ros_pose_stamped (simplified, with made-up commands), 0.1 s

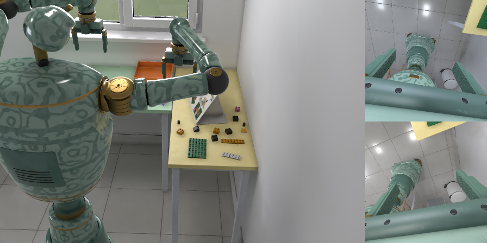R 361 -391 527, 1 1 -100, 0 -100 -1, 110. L 411 -14 608, 0 0 -100, 0 -100 0, 110. Base. Camera -966 -551 1233, 82 9 -57, 12 -99 2
right_pose: {position: {x: 0.3606, y: -0.3911, z: 0.5274}, orientation: {x: -1.000, y: -0.001, z: -0.004, w: 0.003}}
right_gripper: {position: 0.1100}
left_pose: {position: {x: 0.4105, y: -0.0137, z: 0.6075}, orientation: {x: -1.000, y: 0.001, z: 0.001, w: 0.000}}
left_gripper: {position: 0.1100}
base: {forward: 0.0000, left: 0.0000, turn_left: 0.000}

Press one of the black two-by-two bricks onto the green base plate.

right_pose: {position: {x: 0.3613, y: -0.3911, z: 0.5273}, orientation: {x: -1.000, y: -0.001, z: -0.003, w: 0.003}}
left_pose: {position: {x: 0.4113, y: -0.0138, z: 0.6074}, orientation: {x: -1.000, y: 0.001, z: 0.001, w: 0.000}}
base: {forward: 0.0130, left: 0.0247, turn_left: -0.079}
